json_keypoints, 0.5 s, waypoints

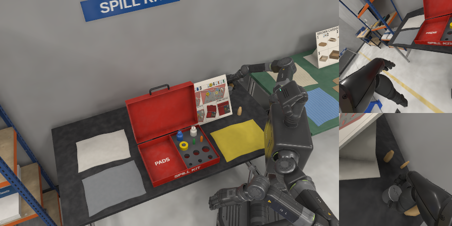R 273 -692 65, 0 0 -100, 99 -16 0, 42, tips 15 16 124, 24 73 126, 6 74 125, -10 41 57, -21 40 52. L 268 394 338, 0 0 -100, -100 0 0, 96, tips 15 12 123, 21 -106 124, 4 -106 125, -13 -107 122, -28 -104 102. Base. Camera 341 983 1484, 17 -68 -71, -98 -19 -5
{"right": {"points": [272.9, -692.0, 184.9, 242.1, -687.1, 64.8, 303.8, -697.1, 64.9], "thumb": [14.9, 16.5, 124.3], "index": [23.5, 73.5, 125.6], "middle": [6.1, 74.5, 125.1], "ring": [-9.6, 41.0, 57.2], "little": [-21.2, 40.3, 52.1]}, "left": {"points": [267.9, 394.1, 457.7, 209.9, 394.2, 337.7, 325.9, 394.2, 337.7], "thumb": [15.0, 12.0, 123.1], "index": [21.1, -105.7, 124.2], "middle": [4.0, -106.2, 125.3], "ring": [-12.6, -106.9, 121.5], "little": [-28.1, -104.4, 102.2]}, "base": [0.0, 0.0, 0.000]}

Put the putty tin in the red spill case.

{"right": {"points": [258.8, -687.0, 273.5, 235.4, -683.2, 153.5, 282.4, -690.8, 153.6], "thumb": [16.7, 41.8, 118.3], "index": [22.0, 60.5, 123.1], "middle": [5.9, 60.7, 121.0], "ring": [-10.6, 41.9, 56.5], "little": [-21.4, 41.5, 51.0]}, "left": {"points": [267.8, 394.6, 457.6, 209.8, 394.4, 337.6, 325.8, 394.4, 337.7]}}
